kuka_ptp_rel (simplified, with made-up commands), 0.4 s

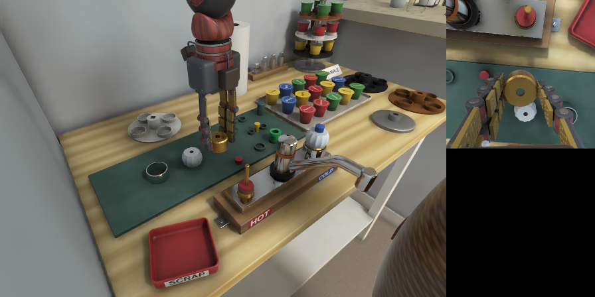R joints -20 18 34 92 1 37 -167, 549 193 144, -1 0 -100, -12 99 0, 45. Torso joints 414. Camera 174 451 471, 63 -46 -62, -60 -80 -2

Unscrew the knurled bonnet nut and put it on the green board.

PTP_REL {A1 0.96, A2 8.89, A3 1.68, A4 -6.02, A5 0.26, A6 -4.87, A7 -0.10}
GRIP(39.0)
